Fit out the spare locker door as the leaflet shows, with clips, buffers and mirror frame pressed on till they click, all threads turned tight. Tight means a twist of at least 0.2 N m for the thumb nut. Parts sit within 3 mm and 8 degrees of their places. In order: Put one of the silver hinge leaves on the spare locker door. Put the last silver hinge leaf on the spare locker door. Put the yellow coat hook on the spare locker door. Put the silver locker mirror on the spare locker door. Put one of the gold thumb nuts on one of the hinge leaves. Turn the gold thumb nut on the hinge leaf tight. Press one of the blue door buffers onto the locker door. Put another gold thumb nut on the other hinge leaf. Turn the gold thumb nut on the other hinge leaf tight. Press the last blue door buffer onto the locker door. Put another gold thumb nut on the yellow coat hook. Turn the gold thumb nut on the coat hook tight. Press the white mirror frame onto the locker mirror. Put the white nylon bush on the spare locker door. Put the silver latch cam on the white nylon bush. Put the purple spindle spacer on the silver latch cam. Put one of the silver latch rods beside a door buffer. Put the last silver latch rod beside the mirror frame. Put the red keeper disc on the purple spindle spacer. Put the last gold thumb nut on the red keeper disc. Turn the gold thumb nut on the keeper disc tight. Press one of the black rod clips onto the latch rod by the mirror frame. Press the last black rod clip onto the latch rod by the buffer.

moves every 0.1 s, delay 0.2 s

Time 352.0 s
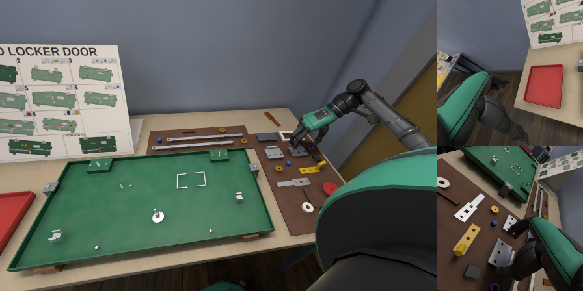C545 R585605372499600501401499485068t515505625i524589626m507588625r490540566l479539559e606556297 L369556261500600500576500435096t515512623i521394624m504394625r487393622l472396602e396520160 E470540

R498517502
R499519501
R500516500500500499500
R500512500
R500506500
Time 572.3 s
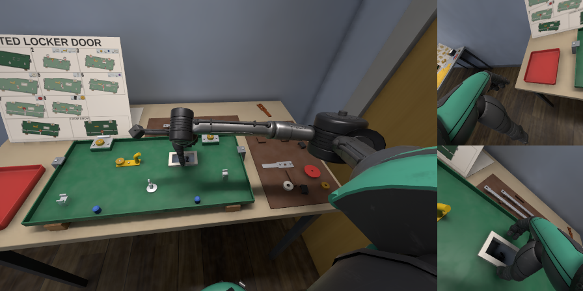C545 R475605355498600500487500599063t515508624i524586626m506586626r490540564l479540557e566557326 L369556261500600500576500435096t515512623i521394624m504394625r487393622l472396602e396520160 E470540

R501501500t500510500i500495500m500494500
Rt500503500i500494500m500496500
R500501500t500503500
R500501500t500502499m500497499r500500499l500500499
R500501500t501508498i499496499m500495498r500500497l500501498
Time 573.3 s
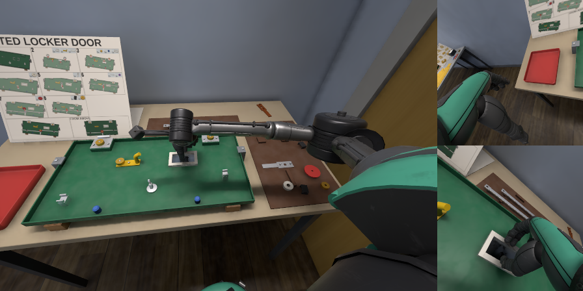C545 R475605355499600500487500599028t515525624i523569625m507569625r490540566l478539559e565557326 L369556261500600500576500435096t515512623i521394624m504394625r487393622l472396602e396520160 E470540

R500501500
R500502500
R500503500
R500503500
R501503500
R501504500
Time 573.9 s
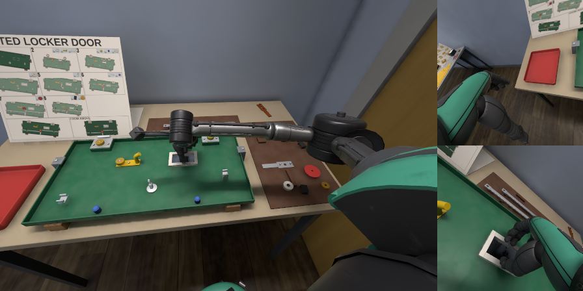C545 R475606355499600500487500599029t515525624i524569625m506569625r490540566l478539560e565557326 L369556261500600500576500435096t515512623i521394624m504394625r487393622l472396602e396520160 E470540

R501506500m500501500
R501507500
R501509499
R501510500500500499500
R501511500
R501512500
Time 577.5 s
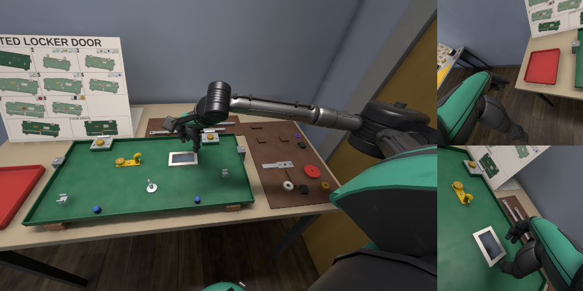C545 R483592353499600501436499577042t515519624i524575625m507575625r490540566l478539560e583548322 L369556261500600500576500435096t515512623i521394624m504394625r487393622l472396602e396520160 E470540

R509500498500482500500
R509500498500482500500
R509500498500482500500
R509499498500482500500
R509499499500482500500
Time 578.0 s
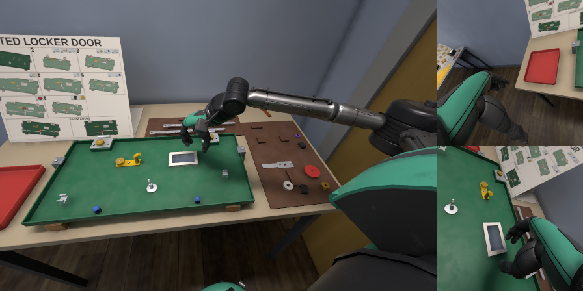C545 R488592352500600501414499550042t515519624i524575625m507575625r490540566l478539560e591544318 L369556261500600500576500435096t515512623i521394624m504394625r487393622l472396602e396520160 E470540

R509500499499482500500
R509500498499482500500
R509499498500481500500
R509500498500481500500
R509500498500482500500
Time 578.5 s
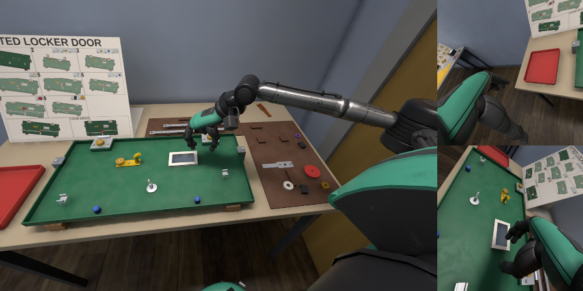C545 R493592351500600500402499519042t515519624i524575625m507575625r490540566l478539560e594542316 L369556261500600500576500435096t515512623i521394624m504394625r487393622l472396602e396520160 E470540

R509500498500482500500
R509499498500482500500e498498502
R510499497500482500500e498497502
R516500497500485499500
R524500495500488499500
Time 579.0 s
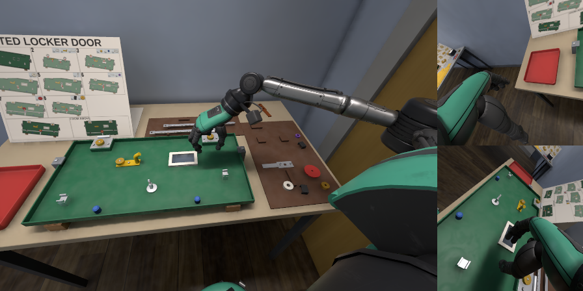C545 R497591350499600501401499484042t515519624i524575625m507575625r490540566l478539560e594542316 L369556261500600500576500435096t515512623i521394624m504394625r487393622l472396602e396520160 E470540

R537499492500493500500
R547499489
R551499488
R552499488
R552499488499500499500
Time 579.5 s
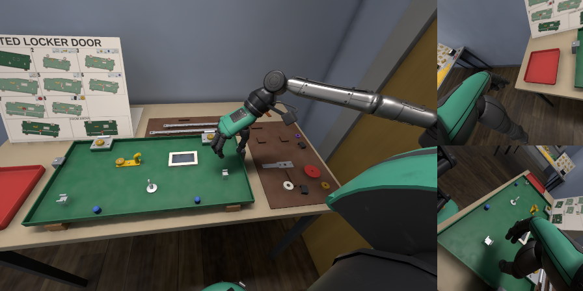C545 R516591346499600502405500470042t515519624i524575625m507575625r490540566l478539560e603536308 L369556261500600500576500435096t515512623i521394624m504394625r487393622l472396602e396520160 E470540

R551499488
R551499488
R551500489e513480465
R551504489
R548510489
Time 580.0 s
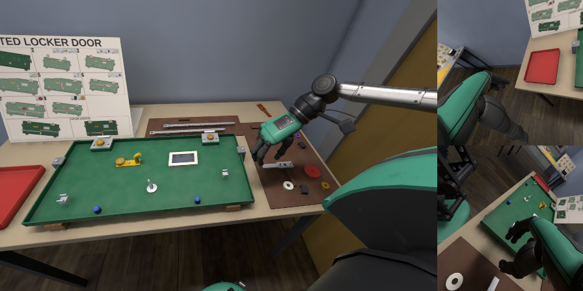C545 R544591340500600502405500470042t515519624i524575625m507575625r490540566l478539560e615521289 L369556261500600500576500435096t515512623i521394624m504394625r487393622l472396602e396520160 E470540

R535524492
R521535496
R509534498
R502525500
R500513500
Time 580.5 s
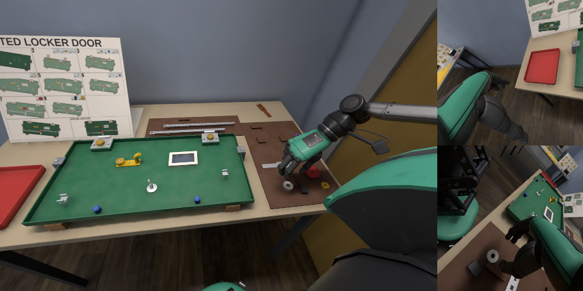C545 R562602336500600501405500470042t515519624i524575625m507575625r490540566l478539560e618517280 L369556261500600500576500435096t515512623i521394624m504394625r487393622l472396602e396520160 E470540

R500504499
R500500499
hold
R500501501
R500506500
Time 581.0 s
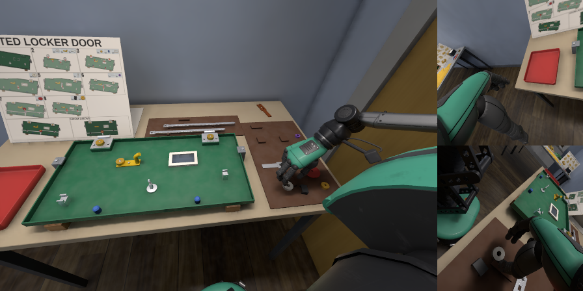C545 R563607336500600501405500470042t515519624i524575625m507575625r490540566l478539560e618518282 L369556261500600500576500435096t515512623i521394624m504394625r487393622l472396602e396520160 E470540

R500511500
R500515500
R499516500
R500514500
R500510500
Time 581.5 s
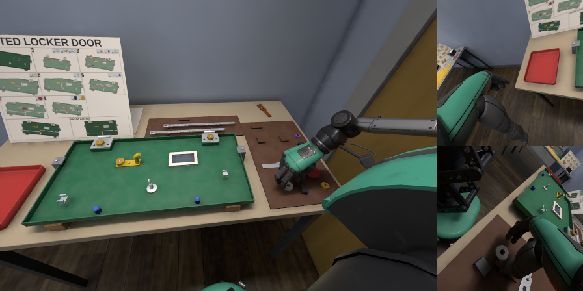C545 R562613336500600501405500470042t515519624i524575625m507575625r490540566l478539560e617520284 L369556261500600500576500435096t515512623i521394624m504394625r487393622l472396602e396520160 E470540

R500507499
hold
R501507500
hold
R501506500499500502500t501503501i500497500m500497500
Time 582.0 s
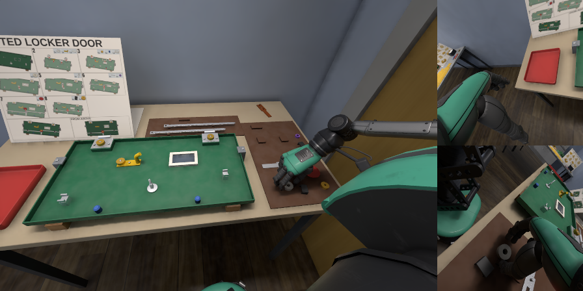C544 R563615336501600502405502470042t514518624i524575625m507575625r490540566l478539560e617521286 L369557261500600500576500435096t515512623i521394624m504394625r487393622l472396602e396520161 E470540

R500504500t501505501i500495500m500495500
R500503500i500495500m500495500
R500502500t501506500i500495500m500495500
Rt501506500i500495500m500495500
R499501499t500507499i500495500m500495500
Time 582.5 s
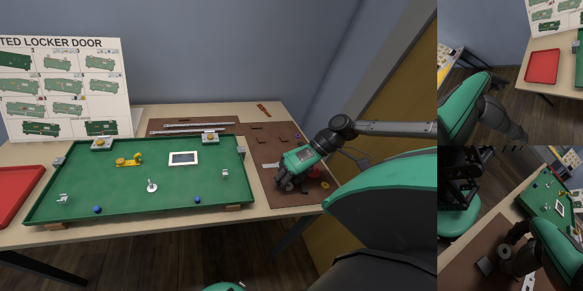C545 R563615336501600502405502470035t515520625i524570625m507570625r490540566l478539560e617520285 L369556261500600500576500435096t515512623i521394624m504394625r487393622l472396602e396520160 E470540

R499501499t500507499i500495500m500495500
Rt501508499i500495500m500495500
Ri500495500m500495500
R498500499i500495500m500497500
Rt500508500i500495500m500500499
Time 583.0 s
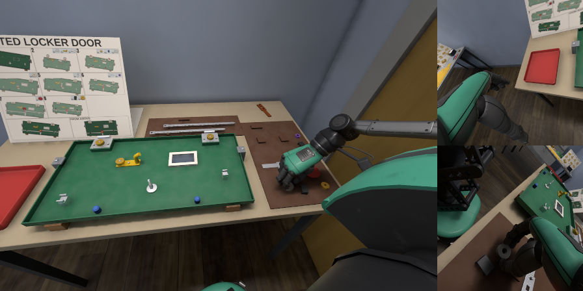C545 R563614336500600501405501470026t514521625i524562625m507563626r490540566l478539560e617520285 L369556261500600500576500435096t515512623i521394624m504394625r487393622l472396602e396520160 E470540

Rt500506500i500495500
Rt500506500i500494500
Rt500508500i500494500
Rt500507500
Rt500507499
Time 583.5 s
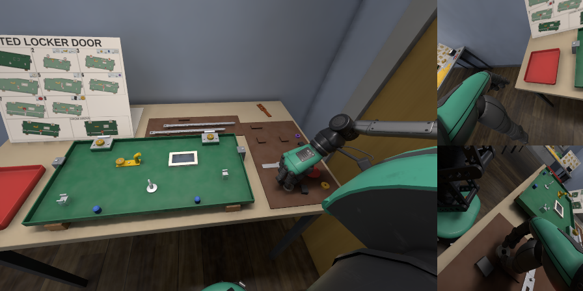C545 R562614336500600501405500470013t515530625i524554626m507562625r490540566l478539560e617520285 L369556261500600500576500435096t515512623i521394624m504394625r487393622l472396602e396520160 E470540

R500501500t500509499
Rt500507499
Rt500505498i499497499m500499500
Rt501508497i499495498m499497499r500500497l501500498
Rt501508497m499496499
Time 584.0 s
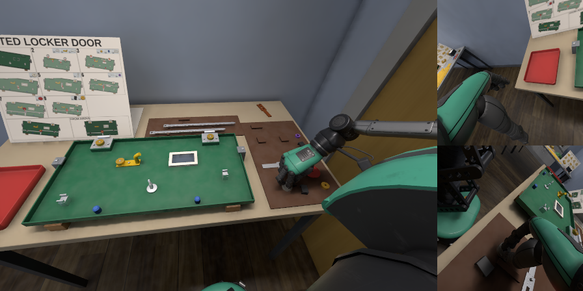C545 R563614336500600501405500470004t515538625i524551626m507562625r490540566l478539560e617520285 L369556261500600500576500435096t515512623i521394624m504394625r487393622l472396602e396520160 E470540

Rt501505498i499498499r500500497l501501497
R500500500t500498501i500501500m500500501r500500502l500500502
R500501500t500500501m501498501
R500500500m501497501l500500502
Rt501503500m500496500
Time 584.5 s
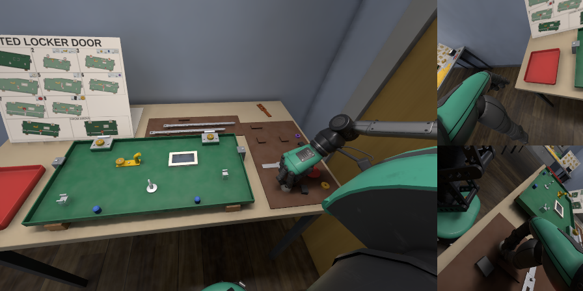C545 R562615336500600501405500470000t514540624i524550625m506559625r490540565l479539559e617520285 L369556261500600500576500435096t515512623i521394624m504394625r487393622l472396602e396520160 E470540

Rm500495500
Rm500495500
Rm499500500
R500498500500501500500t501503499m500501499
R500492500500505500500t500496500i501506501m500507500
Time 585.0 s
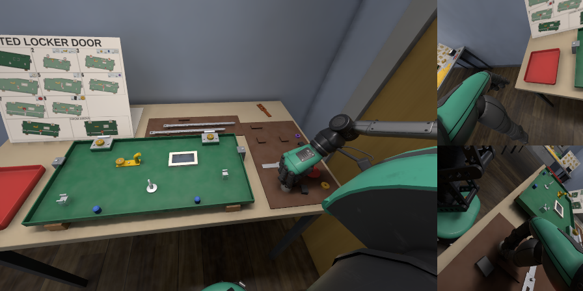C545 R562614336500600501405500470000t515541624i524550625m507552625r490540566l479539560e617520285 L369556261500600500576500435096t515512623i521394624m504394625r487393622l472396602e396520160 E470540

R500485500500510500500t500484501i501516502m500516501
R500479500500514500500t500477501i500520501m500520501
R500476499500516500500t500482500i500517499
R500475500500516500500i499510498
R500475500500516500500i499505499
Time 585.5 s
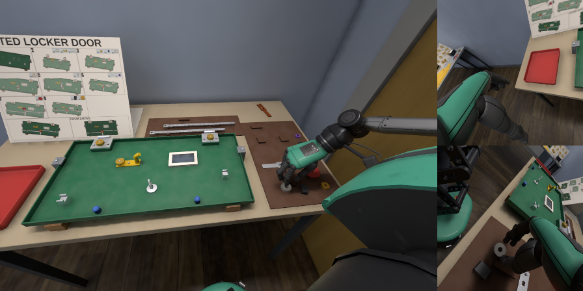C545 R562607336500600501401500486031t515524625i525568627m506571626r490540566l479539560e618517280 L369556261500600500576500435096t515512623i521394624m504394625r487393622l472396602e396520160 E470540

R500475500500516500500
R500476500500516500500
R500478500500513501500
R500482500500509501500
R500490500
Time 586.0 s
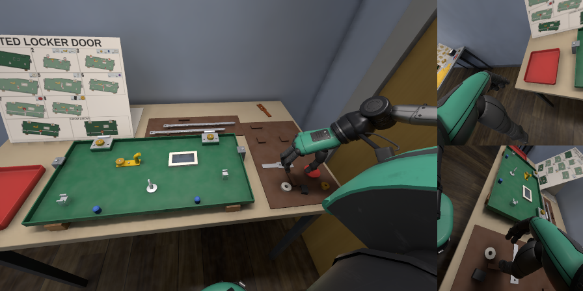C545 R563594335500600501401500516042t515518625i524575625m506575626r490540566l479539560e618508268 L369556261500600500576500435096t515512623i521394624m504394625r487393622l472396602e396520160 E470540

hold
hold
hold
hold
R500499500e503509497
Re506519494
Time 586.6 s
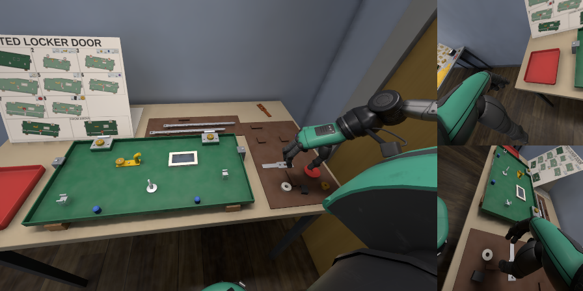C545 R562590335500600501402499521042t515518625i524575625m506575626r490540566l479539560e618506265 L369556261500600500576500435096t515512623i521394624m504394625r487393622l472396602e396520160 E470540

Re507523493
Re506524493
Re505525494
Re504525494
Re503525495
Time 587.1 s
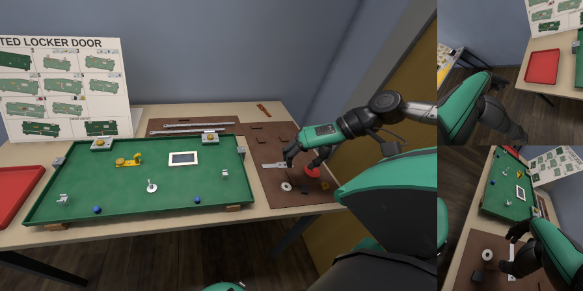C545 R563590336500600501402499521042t515518625i524575625m506575626r490540566l479539560e620515262 L369556261500600500576500435096t515512623i521394624m504394625r487393622l472396602e396520160 E470540

Re502526496
R500500500e501526497
Re500526497
Re499529496
Re498527497
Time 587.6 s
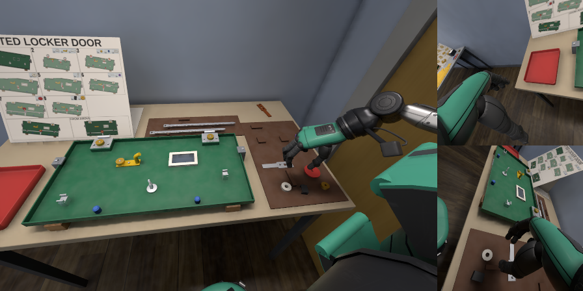C545 R563590336500600501402499521042t515518625i524575625m506575626r490540566l479539560e622529259 L369556261500600500576500435096t515512623i521394624m504394625r487393622l472396602e396520160 E470540

hold
hold
hold
hold
B497503500
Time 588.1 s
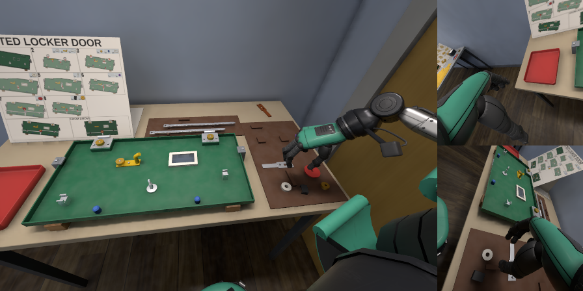C545 R563590335500600501402500521042t515518625i524575625m506575626r490540566l479539560e621539257 L369556261500600500576500435096t515512623i521394624m504394625r487393622l472396602e396520160 E470540

B490508500
B481515499
B474522499
B469526499
B467528499
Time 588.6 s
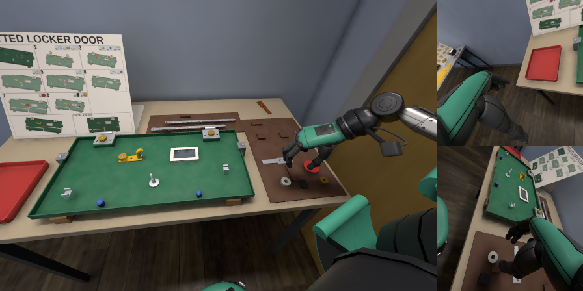C545 R563591335500600500402500521042t515518625i524575625m506575626r490540566l479539560e622538258 L369556261500600500576500435096t515512623i521394624m504394625r487393622l472396602e396520160 E470540

B468527499
B472524499
B477519499
B485512500
hold
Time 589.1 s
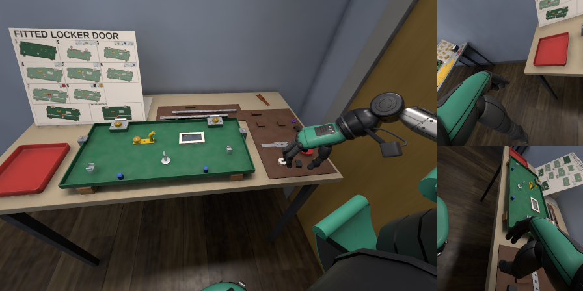C544 R563590336500600501402500521042t515518625i524575625m506575626r490540566l479539560e622539260 L369556261500600501576500435096t515512623i521394624m504394625r487393622l472396602e396520162 E470540

R501502504499500500500
hold
R500500501
hold
hold
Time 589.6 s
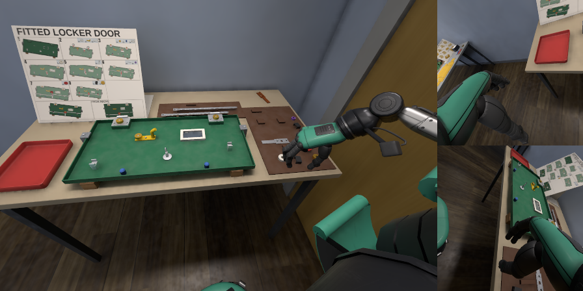C545 R563591335500600500402500521042t515518625i524575625m506575626r490540566l479539560e621538257 L369556261500600500576500435096t515512623i521394624m504394625r487393622l472396602e395520159 E470540

hold
hold
hold
hold
R502499511500507500500
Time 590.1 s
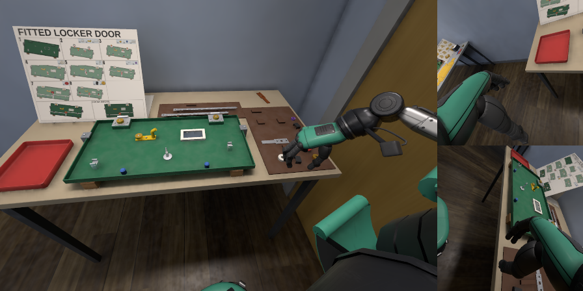C545 R563590335500600500402500521042t515518625i524575625m506575626r490540566l479539560e621538257 L369556261500600500576500435096t515512623i521394624m504394625r487393622l472396602e396520160 E470540

R504499522500513500500
R504500529500516500500
R505500531500518500500
R505500531501518500500
R505500531501518500500
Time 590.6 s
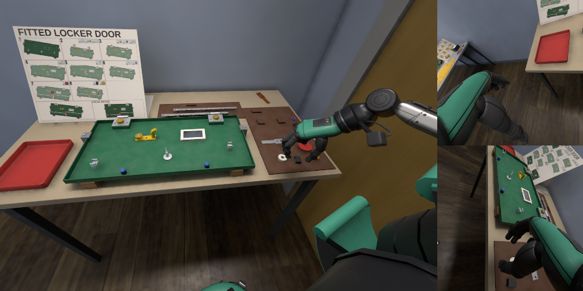C545 R564590345500600500408500539042t515518625i524575625m506575626r490540566l479539560e622537262 L369556261500600500576500435096t515512623i521394624m504394625r487393622l472396602e396520160 E470540

R505501531501518500500
R505503530501518499500e498498517
R505510527500518499500e498499515
R504517523500519500500
R503524515501519500500
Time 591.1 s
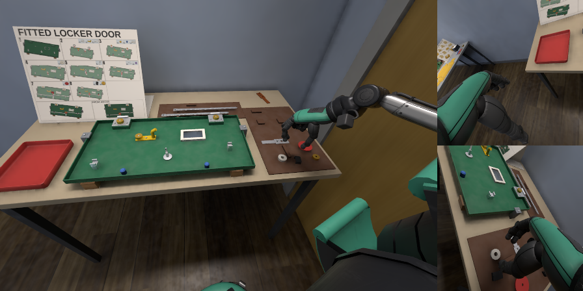C545 R567591362500600500426500568042t515518625i524575625m506575626r490540566l479539560e621535270 L369556261500600500576500435096t515512623i521394624m504394625r487393622l472396602e396520160 E470540

R501527508501518500500
R501527503501514500500
R500523500501510500500
R500514499
R500504499500502499500
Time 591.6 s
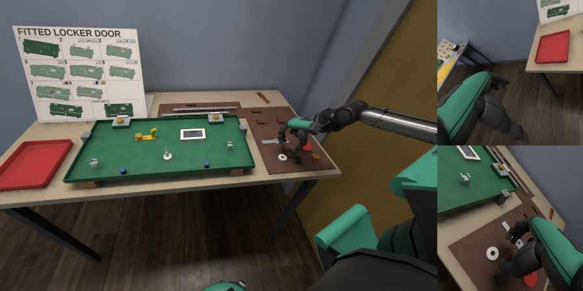C545 R568604368499600501450499587042t515518625i524575625m506575626r490540566l479539560e620533276 L369556261500600500576500435096t515512623i521394624m504394625r487393622l472396602e396520160 E470540

R500500500
hold
R499501499
R498506498
R496511498
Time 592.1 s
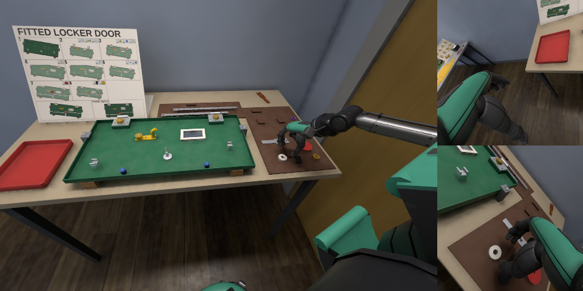C545 R568606368500600501453500588042t515518625i524575625m506575626r490540566l479539560e620533277 L369556261500600500576500435096t515512623i521394624m504394625r487393622l472396602e396520160 E470540

R496516498
R497517498e499504505
R498515499
R499511500
R501507499
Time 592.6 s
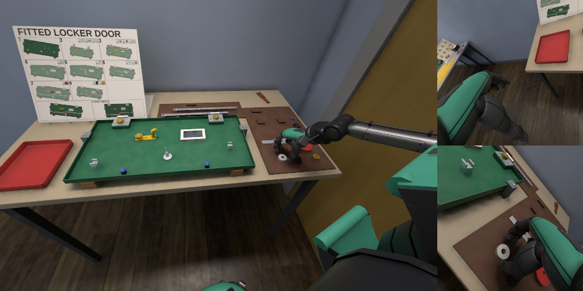C545 R566614367500600500453500588042t515518625i524575625m506575626r490540566l479539560e619534279 L369556261500600500576500435096t515512623i521394624m504394625r487393622l472396602e396520160 E470540

hold
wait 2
Rt500506500i500495500m500494500
hold
Rt500506500i500495500m500494500
Rt500505500i500495500m500494500
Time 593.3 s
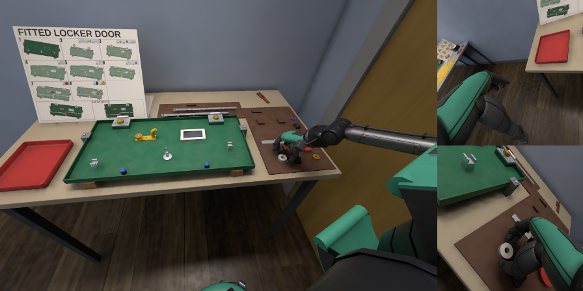C545 R566616367500600501453499588039t515520625i524574625m506574626r490540566l479539560e619534280 L369556261500600500576500435096t515512623i521394624m504394625r487393622l472396602e396520160 E470540

Rt500505500m500494500
R500500500t500505500i500495500m500494500
R500501500t500502499i500499500m500498499
R500502500t501506498i500498499m500497498r500500499l500500499
Rt501511497i499497499m500496498r500500497l500500497
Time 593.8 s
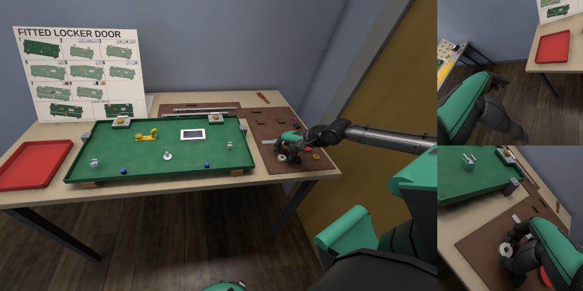C545 R566616367500600501453499588025t515526625i524567626m506565626r490540566l479539560e619534280 L369556261500600500576500435096t515512623i521394624m504394625r487393622l472396602e396520160 E470540

R500501500l501500497
Rt501509498r500500497
Rt501509498r500500497l501501498
Rl501500498
Rr500500497l500500498
hold
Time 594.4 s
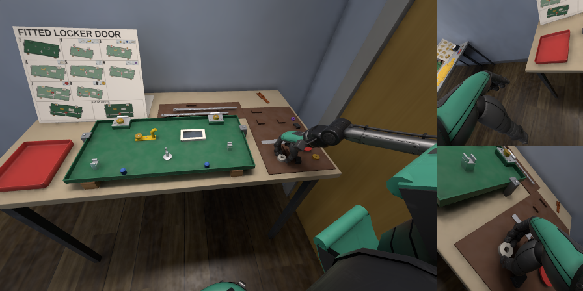C545 R566616367500600501453500588024t515527624i523567625m506565625r490540562l479540556e619534280 L369556261500600500576500435096t515512623i521394624m504394625r487393622l472396602e396520160 E470540

R500495500r500501497l500500498
R500487500
R500476500
R499464500500501500500i500496499r499501499l500501499
R496456500500502500500
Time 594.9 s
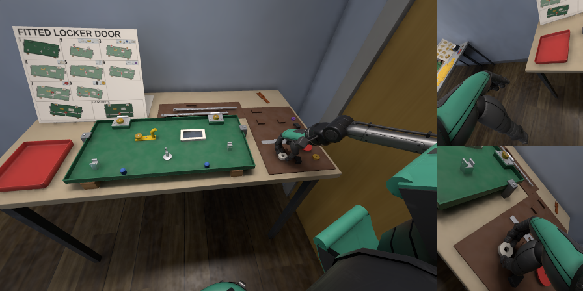C545 R566613367500600500453500588024t515527624i523567625m506565625r490541558l479540553e619534279 L369556261500600500576500435096t515512623i521394624m504394625r487393622l472396602e396520160 E470540

R490453500500502500500e501502494
R478461501500502500500r500501499l500501499e499503504
R463476501500502500500e496501518
R452489501500502500500
R448496501500502500500
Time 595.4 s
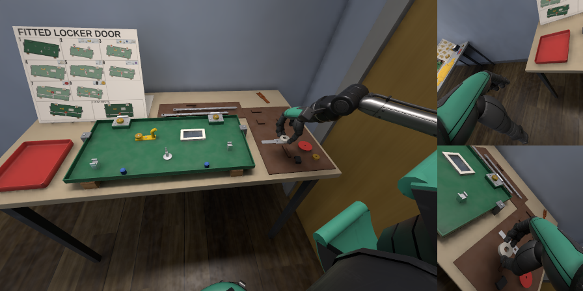C545 R559591367500600501456499590024t515527624i524567625m506565625r490542556l478541551e620533276 L369556261500600500576500435096t515512623i521394624m504394625r487393622l472396602e396520160 E470540

R448500500499502500500
R448500500500502500500
R448500498
R449500495500502501500
R449500494
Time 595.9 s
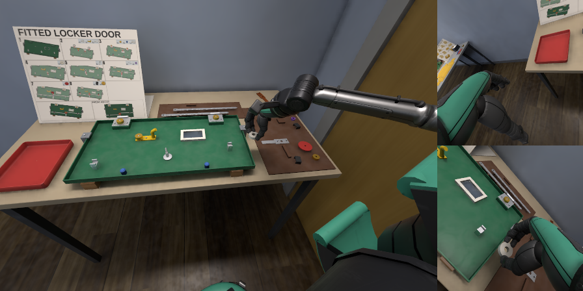C545 R531590367500600501460499591024t515527624i524567625m506565625r490542556l478541551e613532295 L369556261500600500576500435096t515512623i521394624m504394625r487393622l472396602e396520160 E470540

R449499493500502500500
R449499492501502500500e464495536
R449500492501502500500
R449499493500502500500
R449500492500502500500
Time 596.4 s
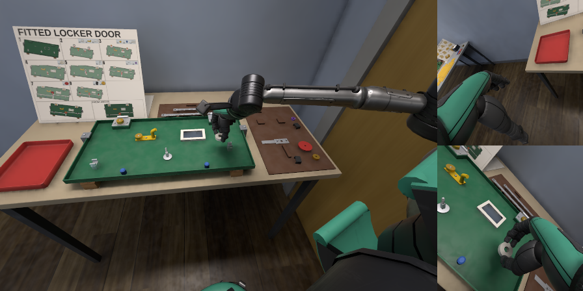C545 R503590363499600501463499593024t515527624i524567625m506565625r490542556l478541551e597530315 L369556261500600500576500435096t515512623i521394624m504394625r487393622l472396602e396520160 E470540

R449500492500502500500
R449499492500502500500e452498520
R451501492500502500500e451498516
R453503492501502501500e453499512
R463509494501502501500
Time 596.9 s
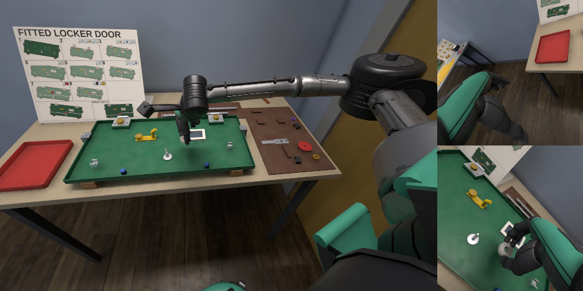C545 R475590359500600500467500594024t515527624i524567625m506565625r490542556l478541551e572530329 L369557261500600500576500435096t515512623i521394624m504394625r487393622l472396602e396520160 E470540

R478514497
R491513498
R498507499
hold
hold
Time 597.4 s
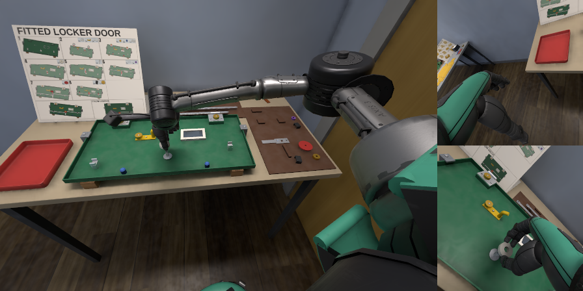C545 R462595356499600501469499595024t515527624i524567625m506565625r490542556l478541551e555531333 L369556261500600500576500435096t515512623i521394624m504394625r487393622l472396602e396520160 E470540

hold
R501503500
R502507500500501500500
R502510500
R501510500
R500509500
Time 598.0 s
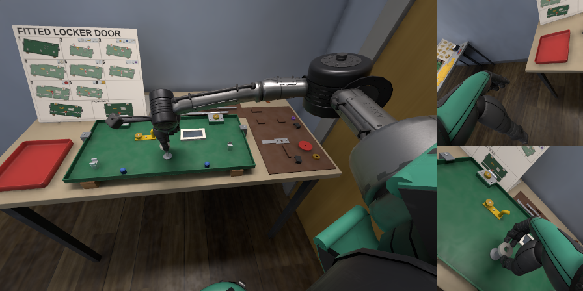C545 R462597356499600501469499595024t515527624i524567625m506565625r490542556l478541551e555532333 L369556261500600500576500435096t515512623i521394624m504394625r487393622l472396602e396520160 E470540

R500507500
R500505499
R500504499
R500504500
R500503500
